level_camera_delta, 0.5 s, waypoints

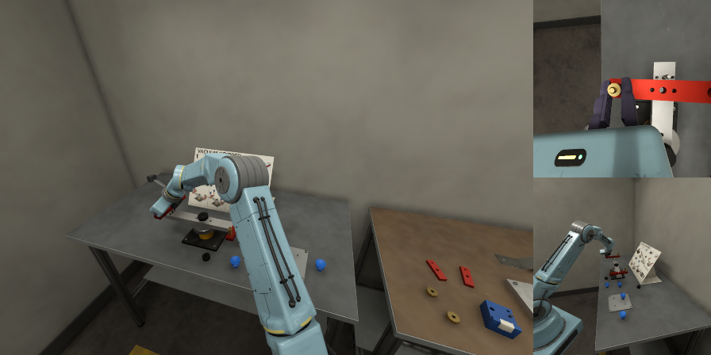R -403 491 616, -67 74 7, 11 1 99, 14. Base. Camera 664, 0 50 87, 100 0 0

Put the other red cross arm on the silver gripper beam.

R500510500501500500487
